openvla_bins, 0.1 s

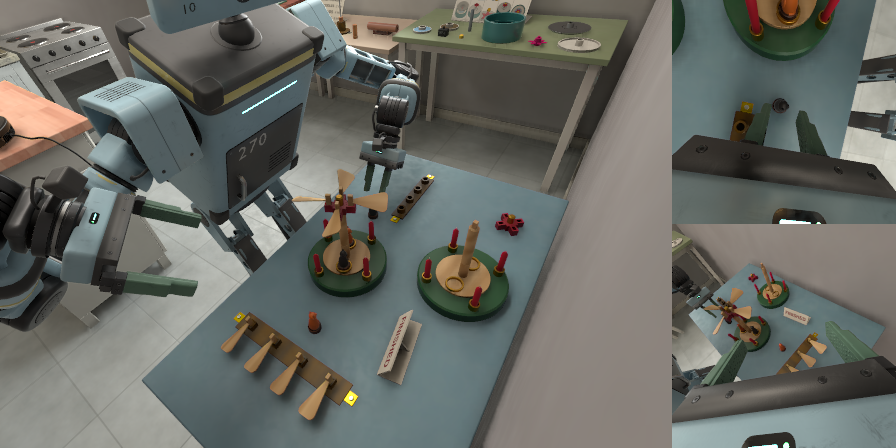R -192 35 452, 84 23 50, 23 67 -70, 110. L 107 -96 960, -17 91 38, -81 -35 47, 36. Base. Camera 700, -10 -71 -70

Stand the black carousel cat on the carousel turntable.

128 128 128 128 128 128 255 128 133 130 128 128 128 84 128 128 128
